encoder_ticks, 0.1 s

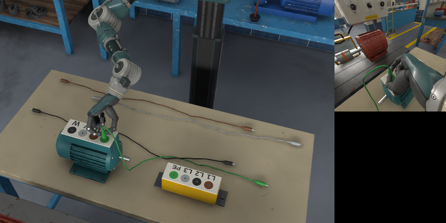R joints 50 35 -55 85 9 -69 120, 727 -192 191, 58 30 -76, 48 -88 3, 3, tips 17 34 106, 18 58 108, 6 45 63, -10 43 57, -22 42 51. Torso joints 844. Base. Camera 1405 207 1163, -64 -18 -75, -27 96 0
2618,2444,1424,3013,2150,1262,3415,3,17,34,106,18,58,108,6,45,63,-10,43,57,-22,42,51,844,0,0,2048

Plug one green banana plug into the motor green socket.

2615,2444,1424,3010,2148,1265,3416,0,18,43,102,20,48,102,6,45,63,-10,43,57,-22,42,52,844,0,0,2048
